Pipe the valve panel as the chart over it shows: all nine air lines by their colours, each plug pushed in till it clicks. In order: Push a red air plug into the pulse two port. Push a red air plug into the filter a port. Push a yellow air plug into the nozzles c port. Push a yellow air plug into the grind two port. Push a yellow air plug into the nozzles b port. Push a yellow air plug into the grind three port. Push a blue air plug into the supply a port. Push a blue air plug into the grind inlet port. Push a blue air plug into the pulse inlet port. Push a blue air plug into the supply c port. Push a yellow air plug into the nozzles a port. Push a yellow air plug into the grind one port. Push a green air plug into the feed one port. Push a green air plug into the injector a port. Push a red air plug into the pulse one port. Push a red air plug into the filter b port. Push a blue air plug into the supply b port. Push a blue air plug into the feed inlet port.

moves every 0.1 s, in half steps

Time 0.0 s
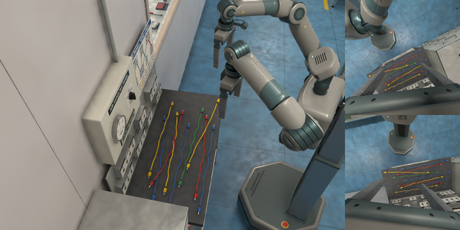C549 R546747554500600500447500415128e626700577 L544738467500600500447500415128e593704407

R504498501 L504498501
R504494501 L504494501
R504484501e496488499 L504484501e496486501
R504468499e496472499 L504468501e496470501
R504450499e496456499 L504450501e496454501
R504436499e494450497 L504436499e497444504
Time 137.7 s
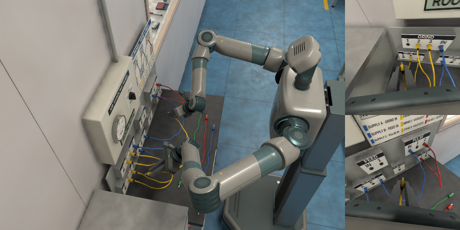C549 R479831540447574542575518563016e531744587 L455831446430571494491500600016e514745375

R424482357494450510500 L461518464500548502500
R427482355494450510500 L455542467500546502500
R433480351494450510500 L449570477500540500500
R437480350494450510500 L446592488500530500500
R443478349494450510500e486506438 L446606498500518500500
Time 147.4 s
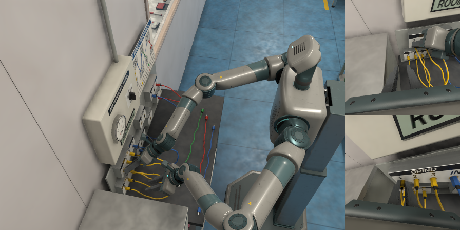C549 R425834452424563483518546587029e526766529 L454826426431571516522499598030e541750346

hold
hold
R505496503
R513492503
R527480510500502500500
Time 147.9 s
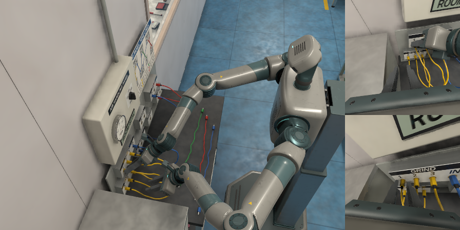C549 R425833452424563483518546587030e526766530 L454826425431571516522499598030e541750346

R542468523500504500500e492462537
R554466549501510498500e490454554 L503496503498498500500
R562474580503520493500 L503498505498494500500
R561488613506530490500 L502500510500484500500
R558502636506538488500 L502502516500474500500
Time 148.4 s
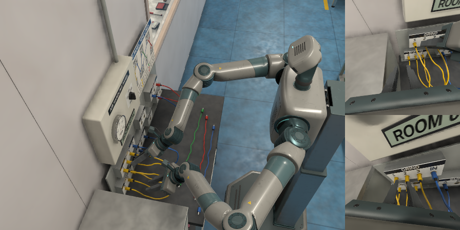C549 R435828463424565490527545585030e524758542 L454826426431571514519500598030e540750347

R557514651507542488500 L503504522500464500500
R559516657507544486500e500484570 L505504523500456500500
R563518658509546486500e499486566 L510506526498452500500e416496581
R569516656509546486500e504484563 L516504525498450500500
R572516654509546486500 L522506526498450500500e417498593
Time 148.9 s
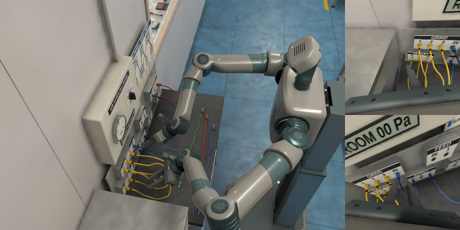C549 R446832492431571514554538576030e524754557 L455828430430571494491500600030e526750359

R576514651509546486500 L527506527500450500500
R582512649509546486500 L531504528500450500500
R588514648509546486500 L536506531498450500500
R591512645509546486500 L540506532498450500500
R594508642509546486500 L545504535498450500500
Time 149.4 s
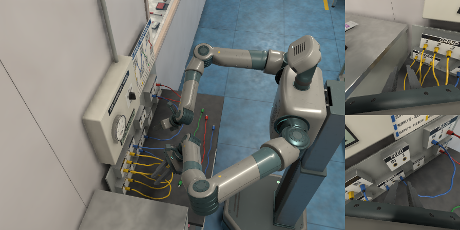C549 R462835521445575537577528557030e526752571 L461829436436571470458500591030e512751377

R600508639509546486500 L550506538498448500500
R603506636509548486500 L555506541498448500500e447504615
R607504633509548486500 L559506544498448500500e450484622
R610502629509548486500 L562506547498450500500e456466629
R613500624509548486500e522484561 L567514550498448500500e463470632
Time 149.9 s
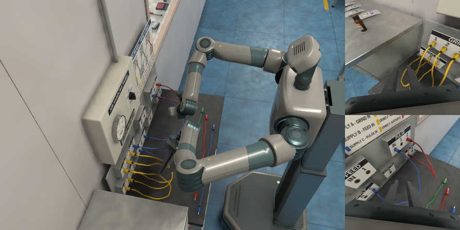C549 R481836548466577555593519532030e530752586 L471831443450571450429500570030e502751399

R616500619509548486500e523472554 L572534553498448500500e468482637
R616498613509546486500e523456546 L572560555500448500500e474512635
R614496603507546486500e522458542 L571588558500452500500e482536636
R610506596507544486500e523480544 L566612555500456500500e486560624
R611522591507544486500e524506550 L558628548500462500500e492584609
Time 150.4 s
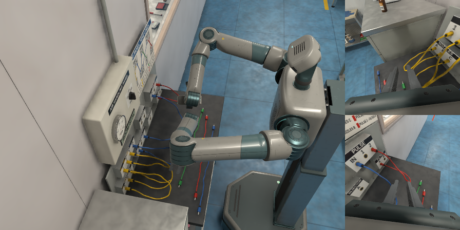C549 R503836569491575565600509503030e535745596 L485844454470570435409500542030e497753426

R610548585507544486500 L545628537500472500500
R609574580507542488500 L530618524
R598596568507538488500 L517592512502492500500
R586614554506532490500 L509564504
R567618540504526493500 L504538501
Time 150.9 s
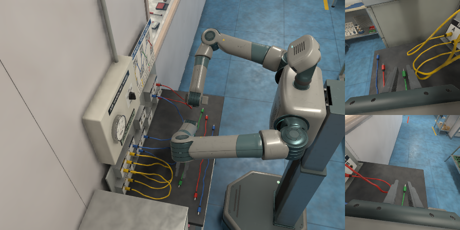C549 R523851585515572567597502476030e539756606 L490866459479570431405501530030e497769437

R545614525503516495500
R524590513e500568490
R511562504e497542488
R504532499
hold
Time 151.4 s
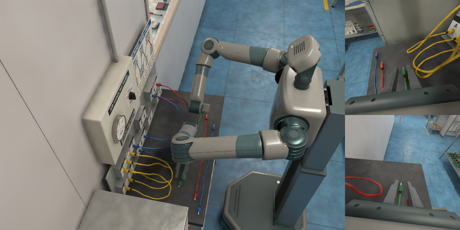C549 R528868588522571567595500469030e540769605 L490868459479570432405501530030e498770437

hold
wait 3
L501498498
R501498496 L501498496
hold
R501498496
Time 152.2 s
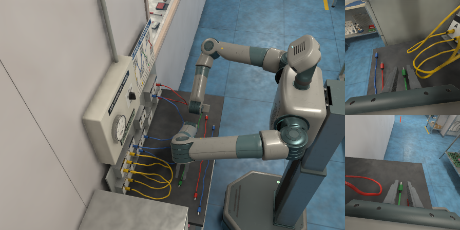C549 R528869588522571567595500469030e540769605 L490868459479570432405501530030e497770437

hold
hold
hold
R500508500 L502510500
R500520500 L501522498500498502500
R500540500 L501542498500496502500
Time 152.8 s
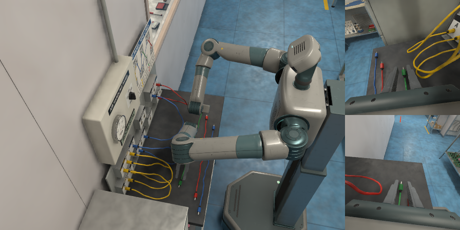C549 R528870588522571567595500469030e540770604 L490870459479570432405501530030e498771437

R500552502502498500500 L500552498
R500550502 L498552499500496502500
R500540502 L500544498
R500524500500498502500 L500526498502498501500
R502512500
